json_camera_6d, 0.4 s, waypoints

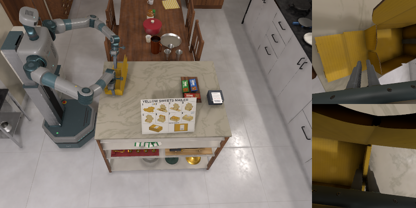R -372 -94 2033, -3 57 82, -8 82 -57, 9. L -383 -348 2166, -6 88 46, -6 46 -89, 16. Base. Camera 1637, 3 -57 -82
{"right": {"position": [-0.372, -0.094, 2.033], "rotation": [0.997, 0.081, -0.019, -0.077, 0.816, -0.573], "gripper": 0.009}, "left": {"position": [-0.383, -0.348, 2.166], "rotation": [0.996, 0.084, -0.028, -0.063, 0.459, -0.886], "gripper": 0.016}, "base": [0.000, 0.000, 0.000]}

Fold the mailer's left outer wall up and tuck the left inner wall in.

{"right": {"position": [-0.372, -0.094, 2.033], "rotation": [0.996, 0.083, -0.017, -0.077, 0.816, -0.573], "gripper": 0.004}, "left": {"position": [-0.365, -0.433, 2.222], "rotation": [0.996, 0.087, -0.025, -0.079, 0.708, -0.702], "gripper": 0.016}, "base": [0.000, 0.000, 0.000]}
